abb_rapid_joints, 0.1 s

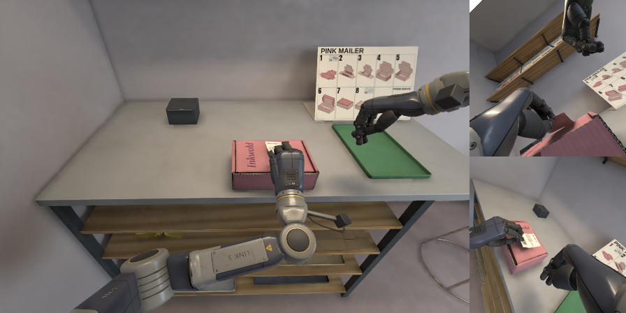R joints 60 83 -44 79 92 -92 -16, 530 -315 1021, 6 15 -99, 81 57 14, 0, tips 13 65 114, 20 43 122, 5 40 120, -13 51 122, -28 53 109. L joints -16 50 -66 80 -60 -77 84, 559 -155 954, 94 -6 -35, -35 1 -94, 0, tips 15 -42 123, 22 -51 125, 4 -53 123, -12 -47 120, -27 -50 109. Torso joints 431. Base. Head -1 38. Camera 119 -4 1304, 78 -2 -62, -3 -100 0
T_ROB_R: MoveAbsJ [59.5,83.3,-44.3,78.8,92.1,-91.6,-16.1], vmax, fine, tool0;
T_ROB_R: g_MoveTo 0.0;
T_ROB_R: Set_thumb [13.2,65.2,113.9];
T_ROB_R: Set_index [20.3,43.2,122.4];
T_ROB_R: Set_middle [4.8,40.1,119.5];
T_ROB_R: Set_ring [-12.6,50.8,121.7];
T_ROB_R: Set_little [-27.9,52.7,109.2];
T_ROB_L: MoveAbsJ [-16.1,49.6,-66.0,79.6,-59.9,-76.7,83.5], vmax, fine, tool0;
T_ROB_L: g_MoveTo 0.0;
T_ROB_L: Set_thumb [15.2,-41.8,123.4];
T_ROB_L: Set_index [21.8,-50.7,125.1];
T_ROB_L: Set_middle [4.1,-52.9,123.4];
T_ROB_L: Set_ring [-11.9,-47.4,120.3];
T_ROB_L: Set_little [-27.2,-50.2,108.9];
Set_torso [430.6];
Set_base [0.0,0.0,0.0];
Set_head [-1.5,38.5];

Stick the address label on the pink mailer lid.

T_ROB_R: MoveAbsJ [57.8,83.6,-44.7,77.5,92.2,-91.7,-17.2], vmax, fine, tool0;
T_ROB_R: Set_thumb [18.2,74.2,107.9];
T_ROB_R: Set_index [19.4,31.8,116.7];
T_ROB_R: Set_middle [4.7,41.1,120.7];
T_ROB_R: Set_ring [-12.6,51.2,121.6];
T_ROB_R: Set_little [-27.9,52.6,109.2];
T_ROB_L: Set_thumb [18.1,-64.4,113.1];
T_ROB_L: Set_index [19.0,-32.5,115.9];
T_ROB_L: Set_middle [4.6,-45.1,118.9];
T_ROB_L: Set_ring [-11.9,-47.3,120.3];
T_ROB_L: Set_little [-27.1,-50.2,108.9];
